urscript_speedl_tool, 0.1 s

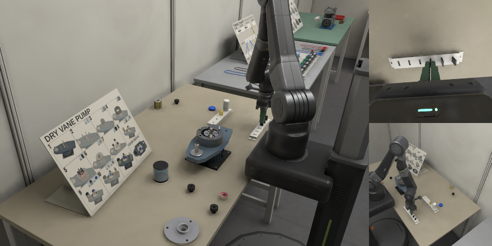R 380 752 1410, 0 100 0, 50 0 87, 3. Base. Camera 799, 1 48 88, 100 -1 0

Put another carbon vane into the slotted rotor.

speedl(in_tool([0.005, -0.005, -0.123, 0.02, -0.02, 0.00]), a=5)
rq_move(255)
set_base([0.000, 0.000, 0.00])
